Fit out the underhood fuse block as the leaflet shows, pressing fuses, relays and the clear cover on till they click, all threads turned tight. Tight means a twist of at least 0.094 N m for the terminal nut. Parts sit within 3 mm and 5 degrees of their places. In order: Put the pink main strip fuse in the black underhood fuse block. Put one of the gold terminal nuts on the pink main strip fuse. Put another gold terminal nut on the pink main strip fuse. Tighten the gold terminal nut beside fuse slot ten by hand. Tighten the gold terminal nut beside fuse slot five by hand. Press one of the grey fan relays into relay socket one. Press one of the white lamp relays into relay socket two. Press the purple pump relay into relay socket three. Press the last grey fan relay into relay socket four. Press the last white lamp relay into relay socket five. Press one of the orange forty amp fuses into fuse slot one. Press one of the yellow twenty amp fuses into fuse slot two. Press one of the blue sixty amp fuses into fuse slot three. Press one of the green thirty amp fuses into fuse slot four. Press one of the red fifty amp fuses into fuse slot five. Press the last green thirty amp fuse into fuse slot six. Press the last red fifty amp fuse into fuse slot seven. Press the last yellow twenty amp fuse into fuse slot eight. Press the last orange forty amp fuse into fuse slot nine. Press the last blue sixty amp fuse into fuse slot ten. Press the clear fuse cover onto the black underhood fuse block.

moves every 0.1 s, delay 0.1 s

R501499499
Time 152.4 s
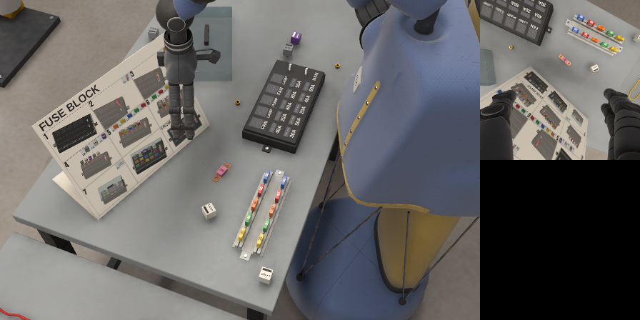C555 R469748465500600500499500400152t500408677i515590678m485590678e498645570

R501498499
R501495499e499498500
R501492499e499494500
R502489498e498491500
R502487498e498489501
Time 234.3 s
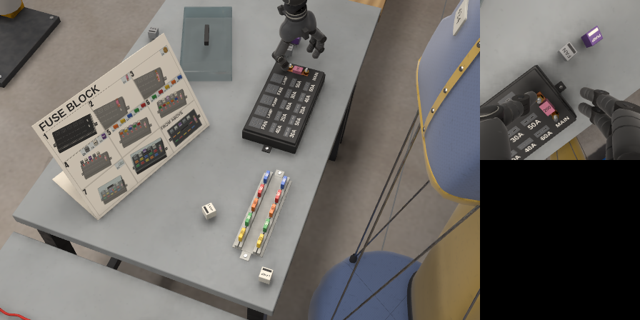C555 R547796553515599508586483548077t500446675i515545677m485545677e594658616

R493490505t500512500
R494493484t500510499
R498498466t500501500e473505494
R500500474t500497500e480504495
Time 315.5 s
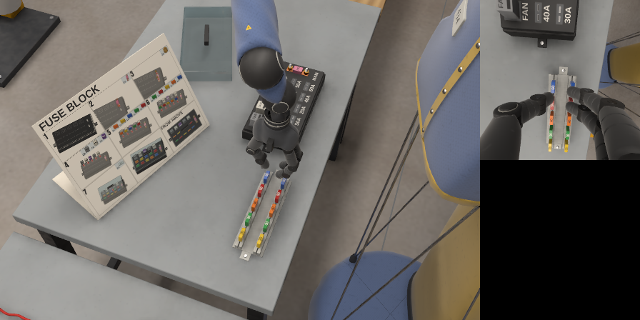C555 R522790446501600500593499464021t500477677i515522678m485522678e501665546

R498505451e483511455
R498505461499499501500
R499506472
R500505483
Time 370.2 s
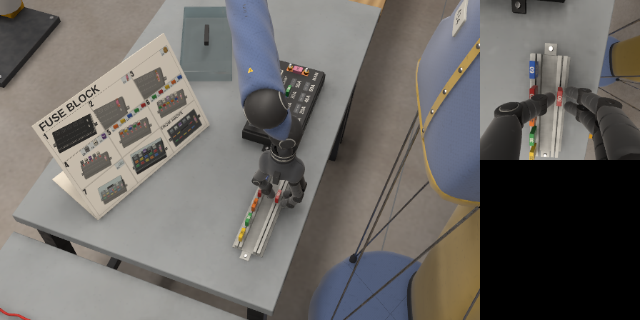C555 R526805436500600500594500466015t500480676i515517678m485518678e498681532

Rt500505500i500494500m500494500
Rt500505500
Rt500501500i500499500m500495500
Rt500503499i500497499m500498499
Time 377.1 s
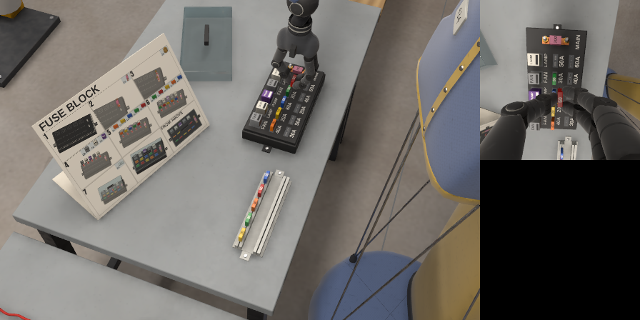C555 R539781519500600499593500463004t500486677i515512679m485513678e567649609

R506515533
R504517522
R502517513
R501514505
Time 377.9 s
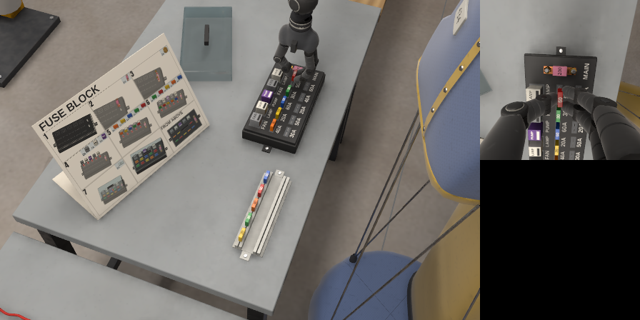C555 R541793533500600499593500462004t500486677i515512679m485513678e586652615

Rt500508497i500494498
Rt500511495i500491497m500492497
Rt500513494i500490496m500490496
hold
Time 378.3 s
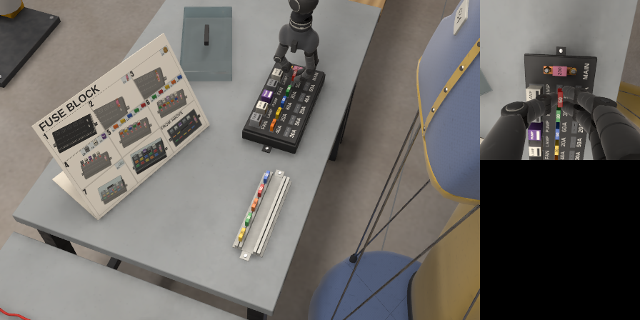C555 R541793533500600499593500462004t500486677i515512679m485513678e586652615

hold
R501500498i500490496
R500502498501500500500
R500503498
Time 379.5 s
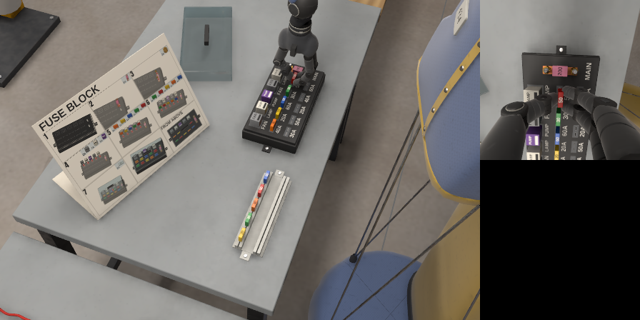C555 R541796533500600500593500462003t500487677i515513679m485513678e584653614

R500511499t500521489i500482492e502509499
R501510499e505510500
R501507499
hold
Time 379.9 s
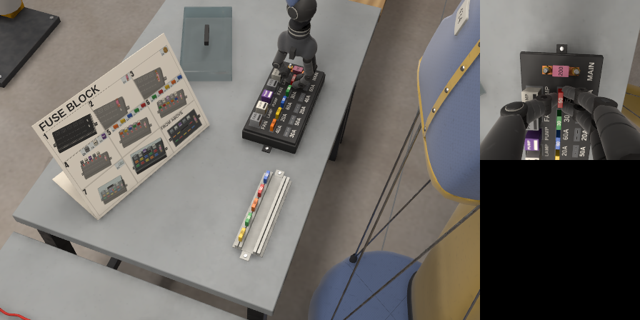C555 R541798533500600501593500462002t500487676i515512678m485513677e583656614

hold
R501502499
R501497499
R501496499
R501496499500500500500
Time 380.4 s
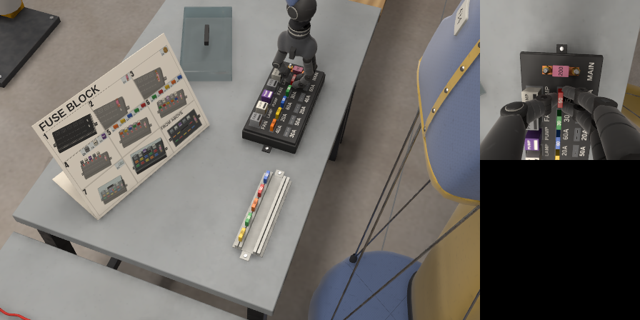C555 R541798533500600500593500462002t500487676i515512678m485513677e584656614

hold
hold
R501498499t500511496i500491497m500492497
R501499499t500501500i500499500m500499500
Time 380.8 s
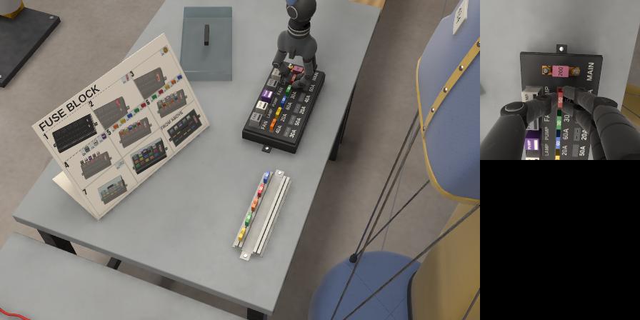C555 R541798533501600500592500462003t500487676i515512678m485513677e584656614

Rt500499500i500502500m500502500
Rt500498500i500503500m500503500
R500499499t500498499i500503499
R501498499m500502500
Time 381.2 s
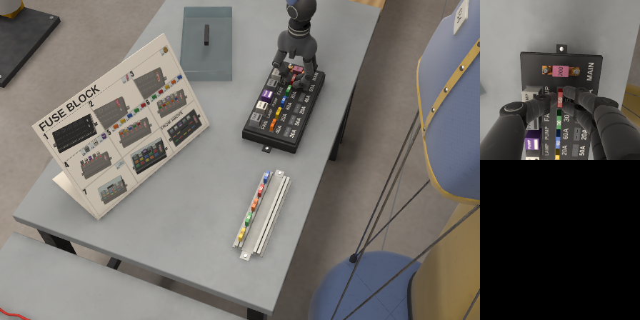C555 R541798533500600500592500462007t500485677i515514678m485515678e584656614

R501495499i500501500m500501500
R501492499t500498500
R501488499i500501500
R500485498t500495500i500505500m500504500
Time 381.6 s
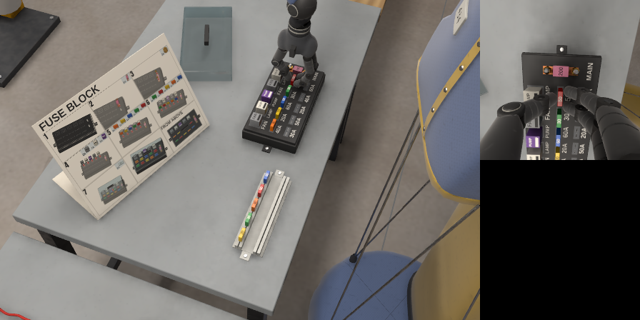C555 R541796533500600500593500462010t500483676i515516678m485516678e585655614

R499484495t500495500m500505500
R498485491
R496489482
R493493473
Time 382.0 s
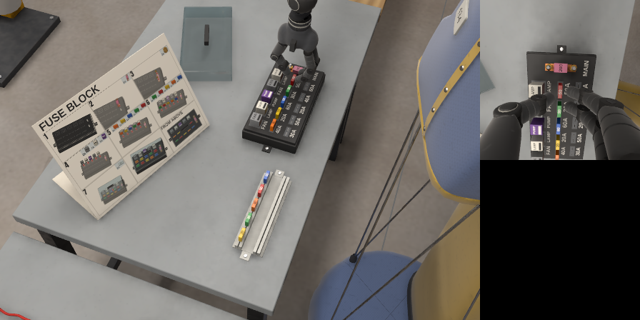C555 R540790532500600500593500462020t500478676i515521678m485520678e585653615

R490497463e458503487
R487500455
R485501448500499500500
R485502444
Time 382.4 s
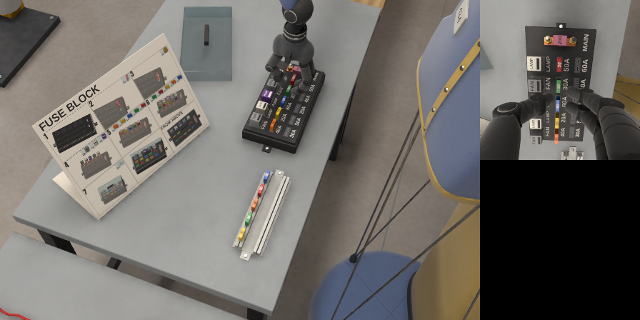C555 R535789516500600500593500462021t500478676i515521678m485521678e565655607

R485502443e439512462
R485502443e440510457
R484502442e444511454
R484502441500499500500
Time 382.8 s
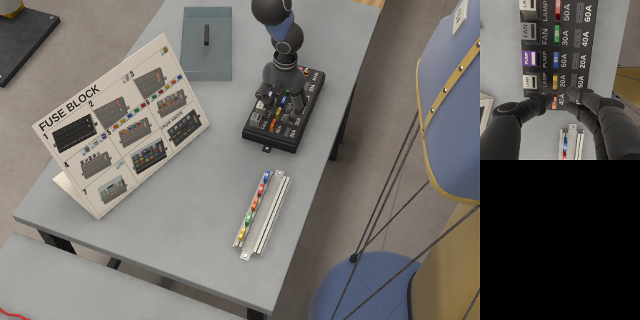C555 R528790492500600500593500463021t500478676i515521678m485521678e536661589

R484502440
R483502440e457512448
R483502441e461509447
R484502440499499500500e466509447
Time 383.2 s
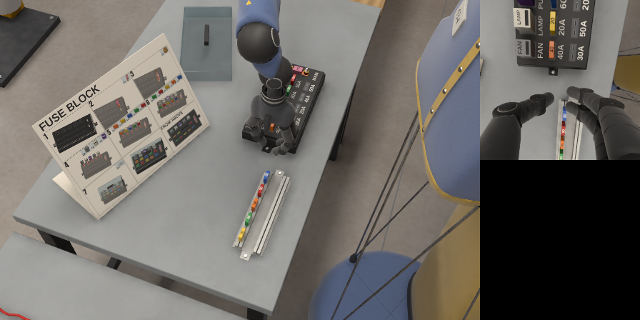C555 R520792466501600501593500464021t500478676i515521678m485521678e513667564

R484502440e470509447
R484502441e473507446
R485501445e473493444
R487501450e476487448
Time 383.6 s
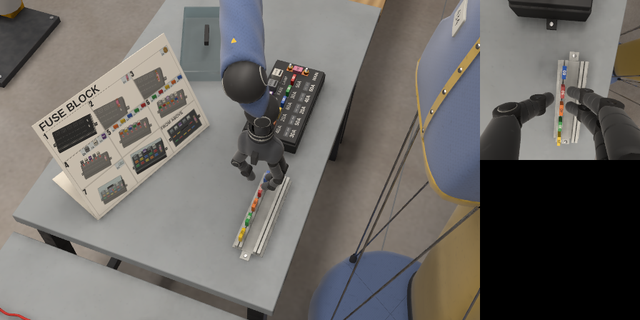C555 R512794439501600500593499464021t500478676i515521678m485521678e497670537

R489501460500499501500e484493461
R492500469
R495499480
R498499488
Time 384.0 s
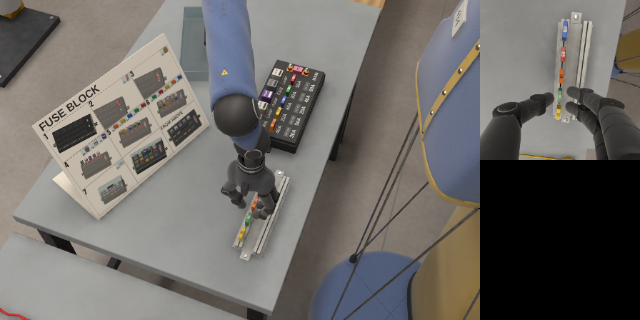C555 R507795421501600501594500465021t500478676i515521678m485521678e489667517

R499499494
hold
hold
R501502499
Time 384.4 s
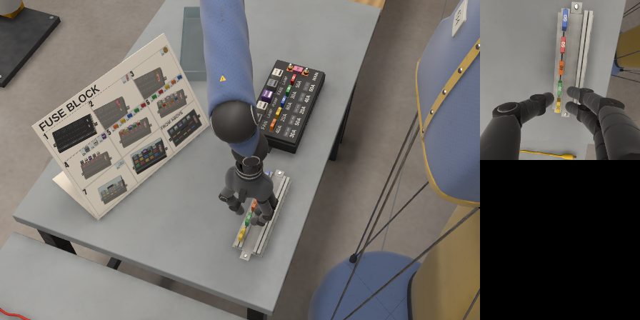C555 R506795418500600500594500465021t500478676i515521678m485521678e488668514

R501505500
R501510501
R501513502
R501514501499501500500
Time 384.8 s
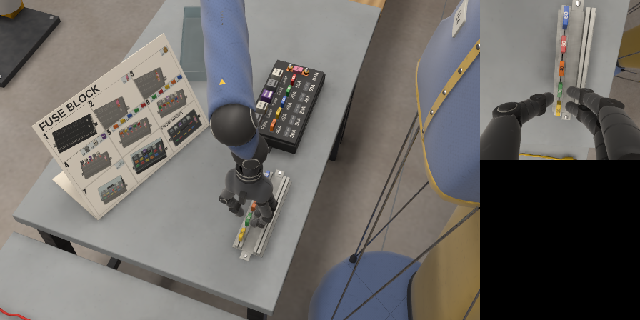C555 R506798419500600500594500465021t500478676i515521678m485521678e489670515

R501514500t500502500i500497500m500497500
R501511499500500500500i500497499m500498499
R501506499i500498500m500498500
R501502499t500503499i500497499m500498499
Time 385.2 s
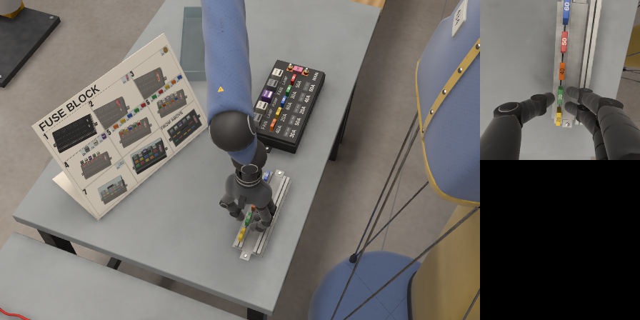C555 R506804419501600500594499465017t500479676i515519678m485519677e490674515

Rt500501501i500500501m500500501
Rt500502500i500498500m500499500
Rt500501501i500498501m500499501
R501500499t500504500i500495500m500496500
Rt500504500i500495500m500496500
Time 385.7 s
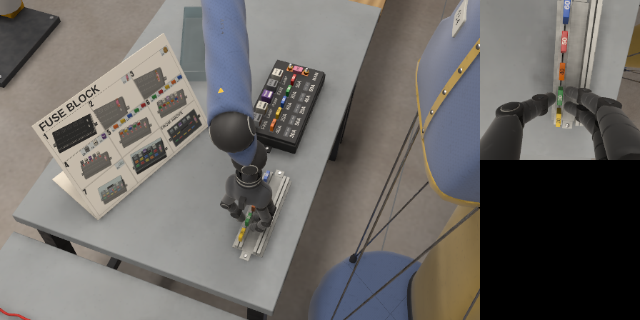C555 R506805419501600500594499465014t500481676i515517678m485518678e490675515

R501499499t500505500i500494500m500495500
Rt500505500i500494500m500495500
Rt500499500i500499499m500495500
Ri500500499m500495500
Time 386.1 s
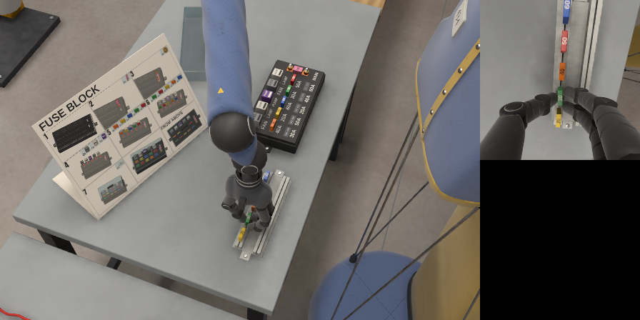C555 R506805419501600500594499465005t500485677i515513679m485513678e490675515

Rt500505498i500495498m500498499
Rt500512496i500491497m500496498
hold
Rm500495497
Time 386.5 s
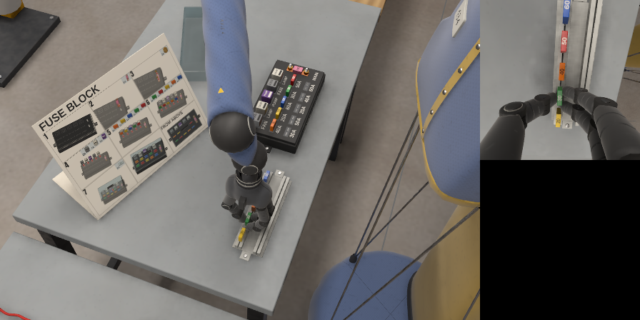C555 R506805419501600500594499465004t500486677i515512678m485512678e490675515

Rt500508496
Rt500509496i500491497m500494497
Rt500511495i500490496m500493497
Rt500512495i500489496m500492497
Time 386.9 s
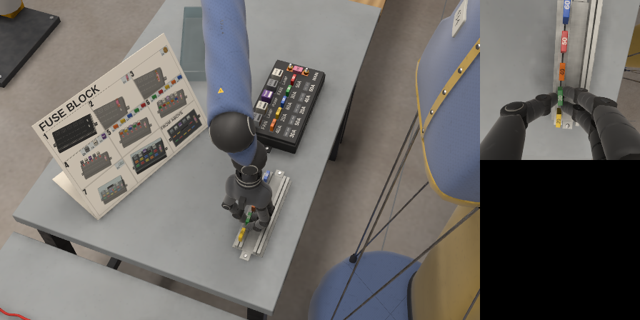C555 R506805419501600500593499464003t500486676i515512678m485512677e490675515

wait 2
Rt500506498i500494498m500496499
Rt500499500i500500501m500501500
Rt500498500i500502500m500502500
Rt500497500i500503500m500503500
Rt500497499i500504499m500504499
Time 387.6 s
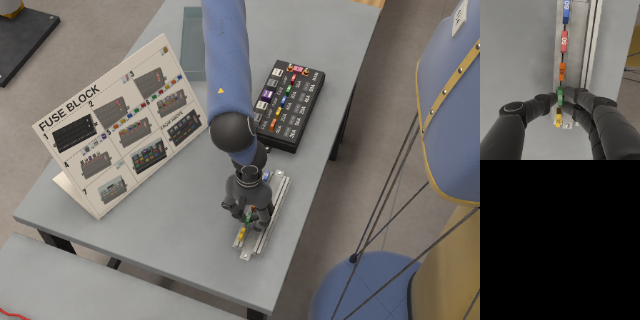C555 R506805419501600500593499465006t500484677i515514679m485513678e490675515

Rt500496500i500505500m500505500
Rm500503500
Ri500502500m500502501
hold
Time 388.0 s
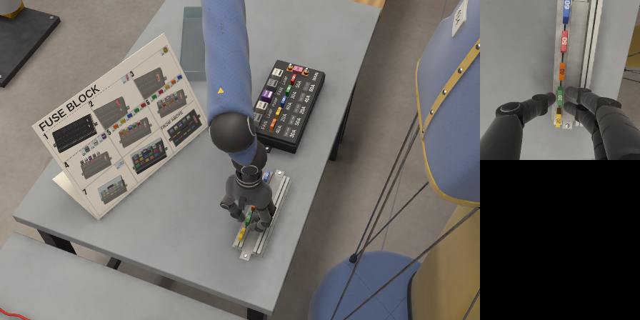C555 R506805419501600500594499465015t500480677i515518678m485518678e490675515

hold
R501499500
R502499502
R503499502
R502499501
hold
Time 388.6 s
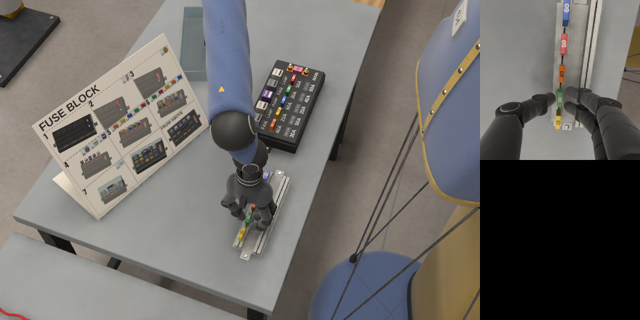C555 R507805420500600500594499465015t500480677i515518678m485518678e491675516

hold
Rt500504500i500495500m500496500
Rt500505500i500494500m500495500
Rt500505500i500494500m500495500
Rt500505500i500494500m500495500
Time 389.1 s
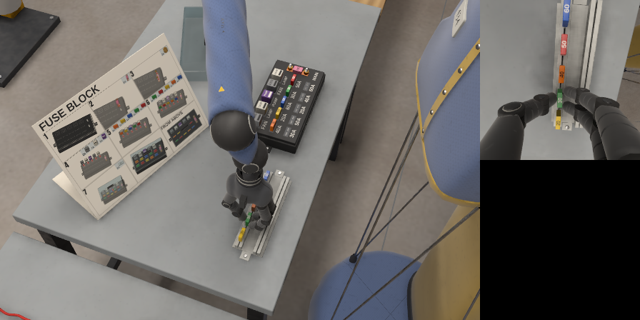C555 R507805420501600500594499465008t500484677i515514679m485515678e491675516

Rt500501500i500498500m500499500
Rt500505498i500496498m500496498
Rt500509496i500493496m500493497
Rt500512494i500491495m500491496
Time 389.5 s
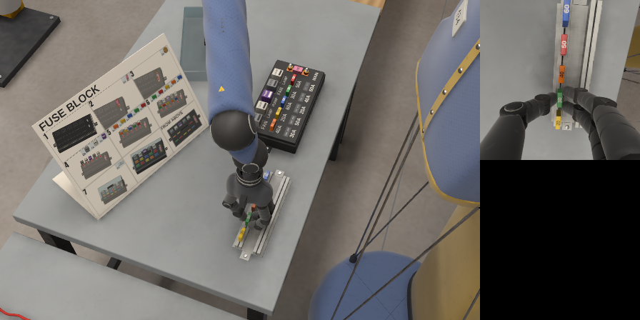C555 R507805420501600500594499465005t500485677i515512679m485513678e491675516

Ri500491496
Rm500491496
hold
Rt500511496i500491497
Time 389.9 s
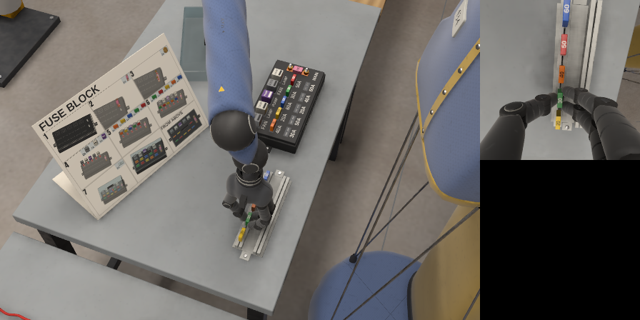C555 R507805420501600500594499465004t500486676i515512678m485513678e491675516

hold
hold
R501496499t500509496i500492497m500493497
R501492499t500508497i500493498m500494498
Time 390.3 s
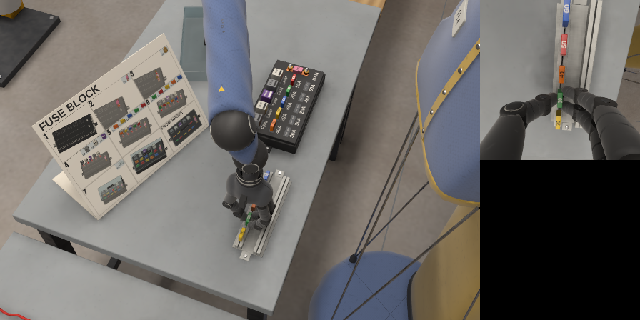C555 R507805420501600500594499465004t500486676i515512678m485513678e491675516

R501488499t500507497i500494498
R501485499t500506498m500494498
R501480501i500494498m500495498e498485504
R502476504i500495498e498481507
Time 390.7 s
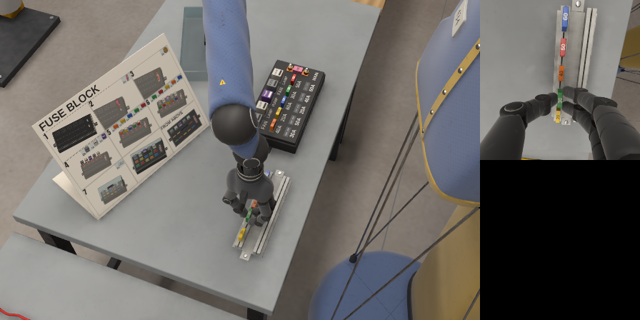C555 R507799420500600499594499465004t500486676i515512678m485513678e490672517

R506477510t500506498
R509481518t500505498
R513485528
R517488537500501500500m500496499
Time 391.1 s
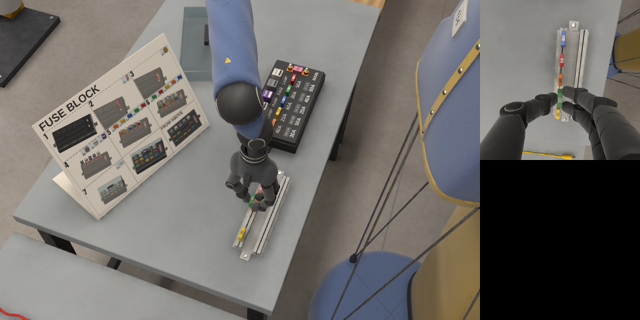C555 R509790427500600499594500465005t500485677i515512678m485513678e490665523

R520492545e519493547
R522496550e523492552
R523499552501501499500i500496498
R523500552
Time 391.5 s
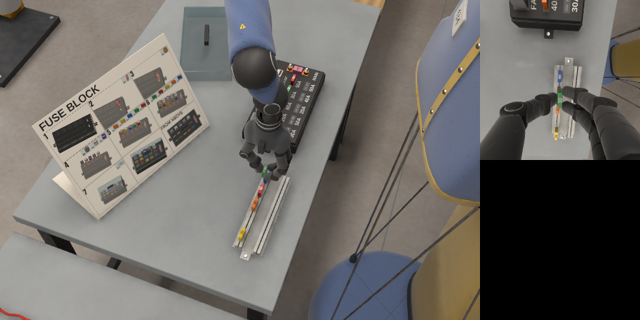C555 R518787448500600499593500463005t500485677i515512678m485514678e498661543

R523500552501501500500
R523501552e540495557
R521503547e541496552
R518506540500501499500e540498544
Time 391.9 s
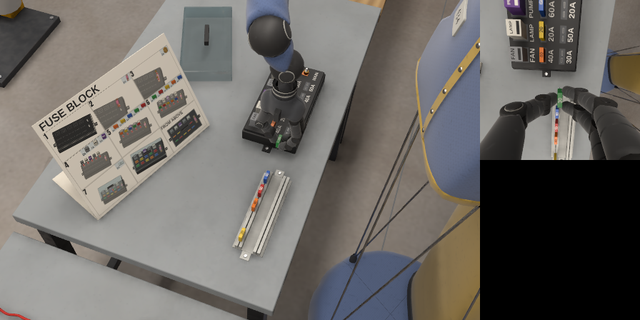C555 R528788472500600499593500462005t500485677i515512678m485514678e513660567

R514507531e535500535
R511507523501500500500
R507507514
R504506507
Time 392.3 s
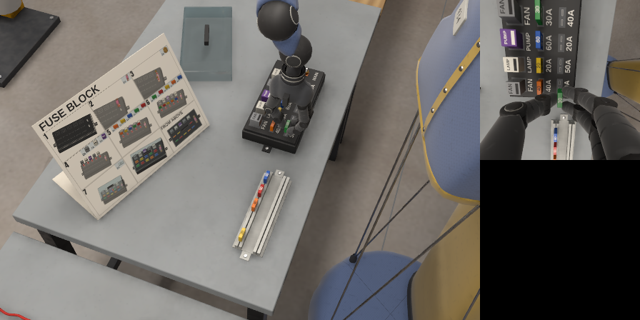C555 R534792485500600499592499462005t500485677i515512678m485514678e527660582

hold
hold
hold
R501499499t500508497i500494498m500493497
Rt500512495i500491497m500490496
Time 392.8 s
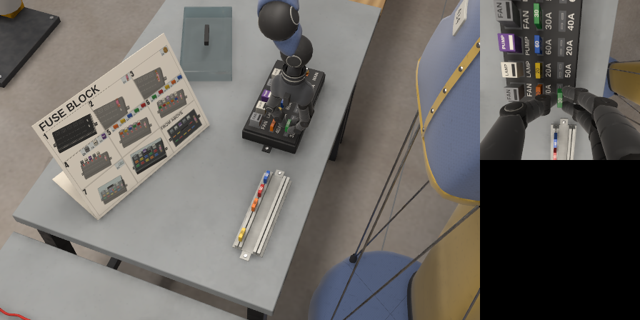C555 R534793486500600500592499462005t500485677i515512678m485514678e530661584

hold
hold
R502499500500501500500
R502499500500502500500
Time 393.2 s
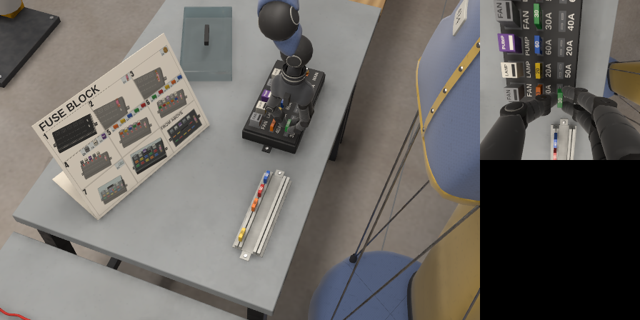C555 R534793487500600500592499462004t500486676i515512678m485513678e530661584

R502500500
R501501499
R501503499
R501504499
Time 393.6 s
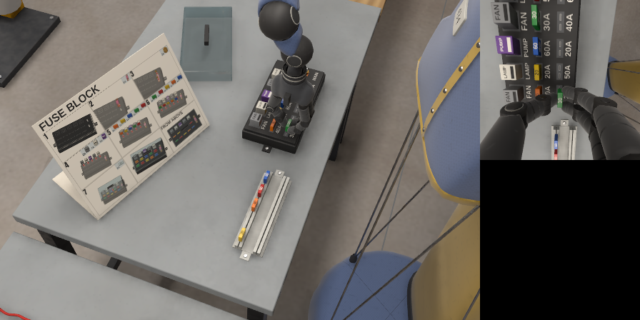C555 R535794487500600500592499460004t500486676i515512678m485513678e530662584

R501504499
R501504499
hold
hold
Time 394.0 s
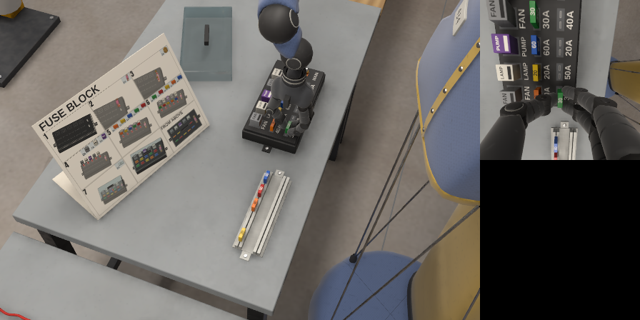C555 R535796487500600500592499460003t500486676i515512678m485513678e531663584

hold
R500506499t500516492i500486494m500486494
R500511500t500519491i500484493m500483493
R500511500t500519491
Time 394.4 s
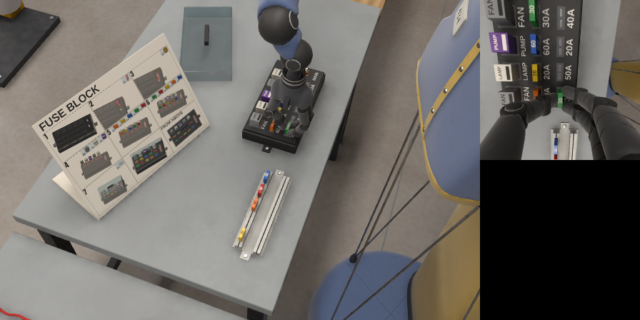C555 R534797487500600500592499460003t500487676i515512678m485513678e531664584

R501510499t500519491i500483493
R501507499
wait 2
R501502499
R501497500
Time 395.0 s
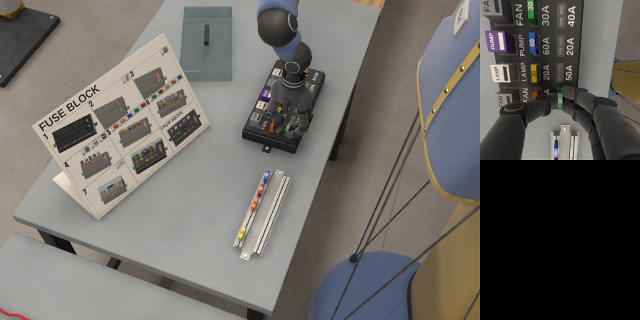C555 R534798487500600500592499460002t500487675i515511678m485513677e531665584

R501496500
hold
hold
R501498499t500510496i500491497m500492497
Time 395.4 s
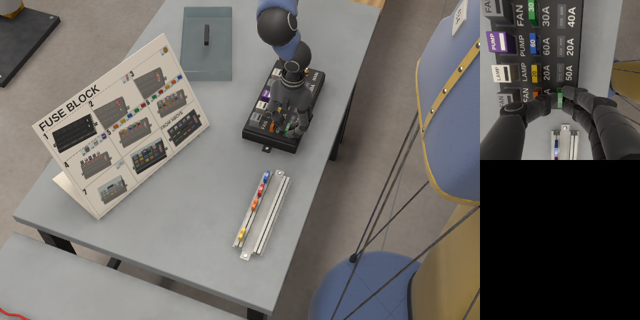C555 R534798487501600499592499460003t500487676i515512678m485513678e531665584

R501499499t500501500i500501500m500500501
Rt500499500i500502500m500502500
Rt500498500i500503500m500503500
Rt500498499
hold
R501495498
R501491498i500502500m500501500
